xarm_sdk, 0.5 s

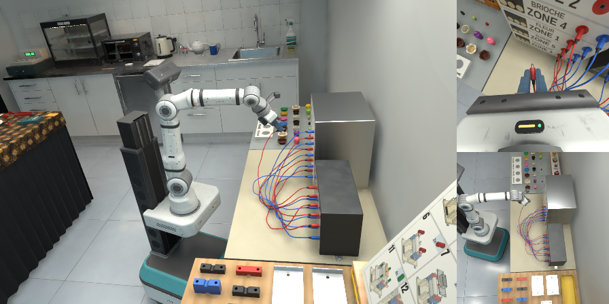R 513 234 237, 38 42 -82, 74 -67 0, 10. Base. Camera 998 -1059 909, -45 75 -49, 88 46 -11
arm.set_servo_cartesian([513.0, 234.4, 236.7, -179.9, -34.4, 47.6])
arm.set_gripper_position(79)
base.move(0.0, 0.0, 0.0)

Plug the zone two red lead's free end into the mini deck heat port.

arm.set_servo_cartesian([578.3, 215.7, 282.8, -179.6, -34.6, 26.0])
arm.set_gripper_position(1)
